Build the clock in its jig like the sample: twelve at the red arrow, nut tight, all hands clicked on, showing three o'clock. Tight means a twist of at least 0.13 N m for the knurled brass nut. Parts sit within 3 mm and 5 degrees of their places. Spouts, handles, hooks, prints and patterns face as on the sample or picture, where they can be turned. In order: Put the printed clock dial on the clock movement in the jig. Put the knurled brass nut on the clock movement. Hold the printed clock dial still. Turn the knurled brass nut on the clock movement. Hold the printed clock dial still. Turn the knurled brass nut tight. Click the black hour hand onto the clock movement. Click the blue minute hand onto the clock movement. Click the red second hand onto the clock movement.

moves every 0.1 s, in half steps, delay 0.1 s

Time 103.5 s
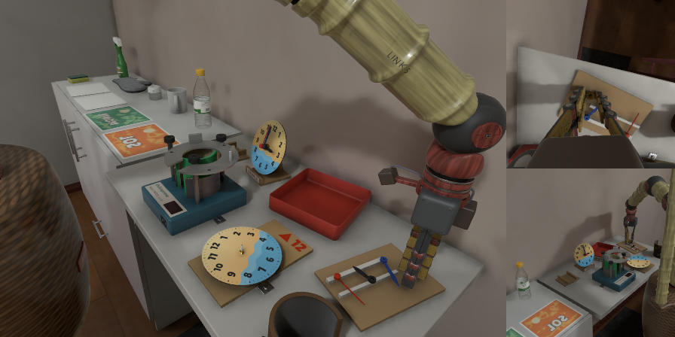C529 R572607351500600500442500419019e482483351

hold
hold
hold
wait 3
R498496501
hold
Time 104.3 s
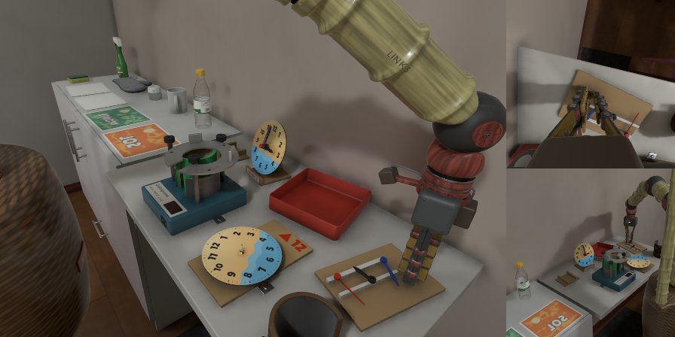C529 R572606351500600500442500419012e482483351

hold
R496498501
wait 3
R497498503500500500517
hold
hold
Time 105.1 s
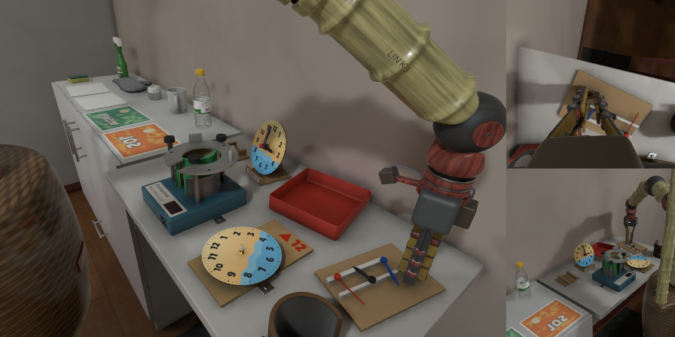C529 R572606351500600500442500419012e482483351

R497498500
hold
hold
hold
R498502504
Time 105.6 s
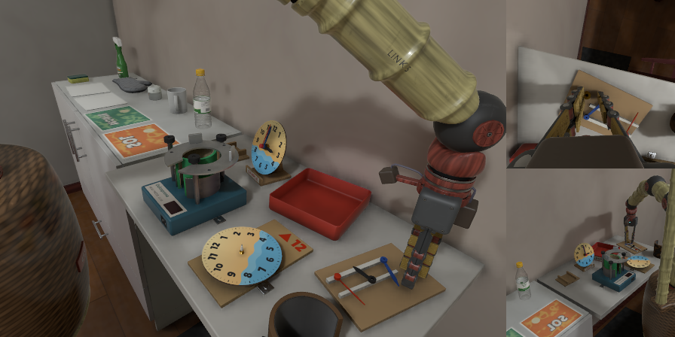C529 R572606351500600500442500419029e482483350

R498506504
R498508504
R498508504
R497508503
hold
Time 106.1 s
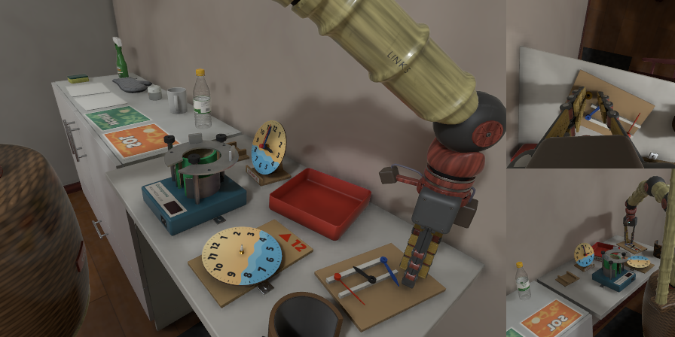C529 R573606352500600500442500419028e482483351

hold
R494498499
R496490501498500501503
R498484504
R502482509
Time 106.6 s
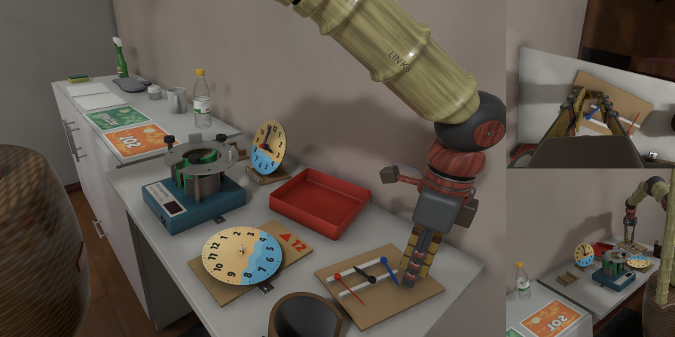C529 R573606352500600500442500419029e482483351

R501486507
hold
hold
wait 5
R496496501
hold
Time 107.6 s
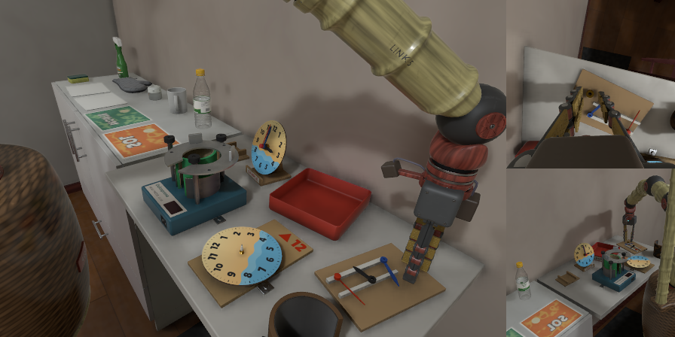C529 R573604353500600500442500419032e482483352

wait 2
R498498501500500500497
R500502500
R501508502
R498510501
R498508501500500497500
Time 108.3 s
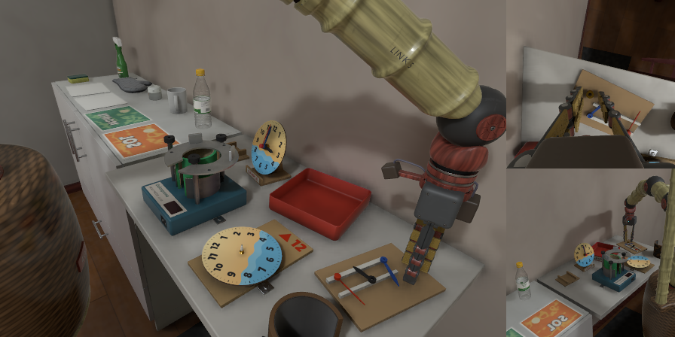C529 R574605353499600500442499419032e482484351

R498504501
R497502503
R496502501
R497504500
hold
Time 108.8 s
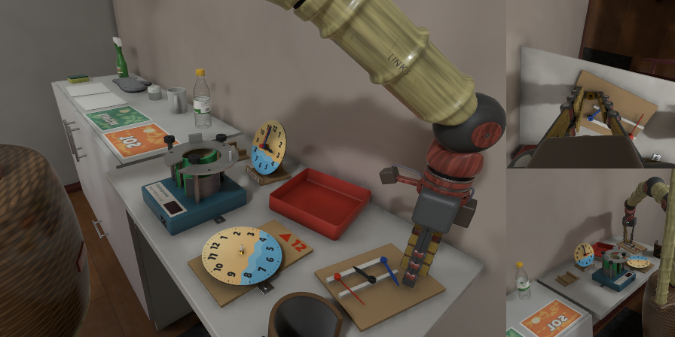C529 R574607353501600500442500419029e482484352

R498496501
hold
hold
hold
hold
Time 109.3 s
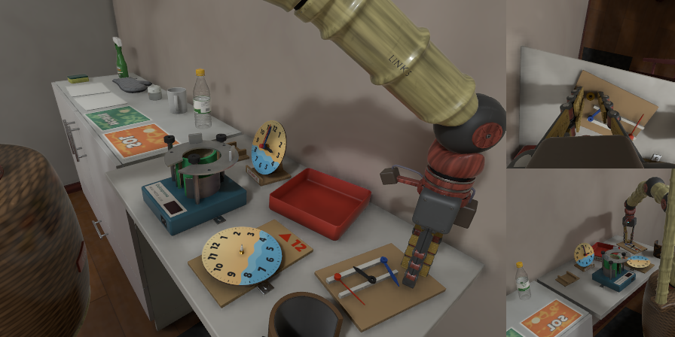C529 R574607353500600500442500419029e482484351

hold
R496498501
R496498501500500500483
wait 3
R498498501
hold
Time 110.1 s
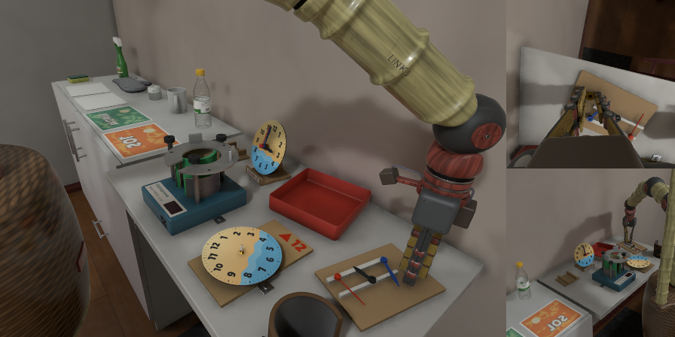C529 R574607353500600500442500419016e482484351

hold
R497498500500500500494
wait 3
R497498503
hold
hold
R497494503
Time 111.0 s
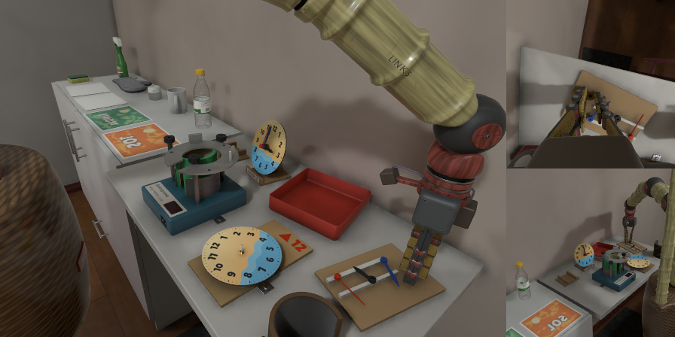C529 R574607353500600500442500419015e482485351

R496488501
R493474501
R483462501500494500500
R453458506500472500500
R422462510498446501500
